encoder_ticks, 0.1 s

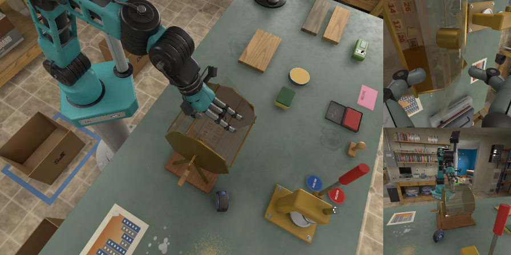R joints -46 17 89 0 44 1, 413 405 332, 35 36 -86, 62 60 51, 49, tips 0 -32 108, 19 85 109, 0 31 110, -19 84 111. Camera 660 259 875, -40 15 -90, 26 96 5
1525,2243,3059,2049,2545,2062,49,0,-32,108,19,85,109,0,31,110,-19,84,111

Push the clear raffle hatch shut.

1526,2247,3040,2050,2590,2060,49,0,-32,108,19,86,108,0,31,110,-19,86,108
